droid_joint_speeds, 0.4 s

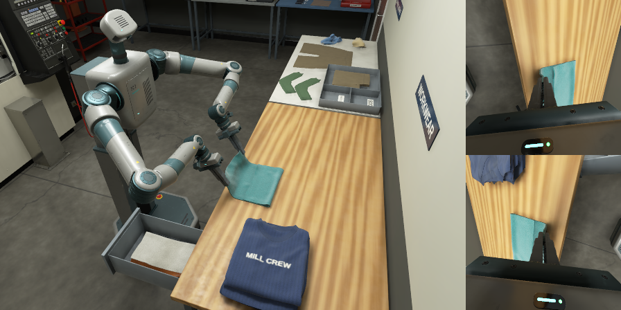R joints 68 36 -96 124 32 -81 5, 582 -116 903, 54 7 -84, -84 4 -54, 4. L joints 72 38 -101 125 31 -78 8, 583 132 902, 55 -7 -83, 84 5 54, 3. Torso joints 789. Base. Camera 975 -1100 1941, -26 73 -63, 95 32 -2

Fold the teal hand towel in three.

[0.00, 0.00, 0.00, -0.03, 0.01, 0.02, -0.01, 0.97, 0.00, 0.00, 0.00, -0.03, 0.01, 0.02, -0.01, 1.00, 0.000, 0.028, 0.000, 0.000]
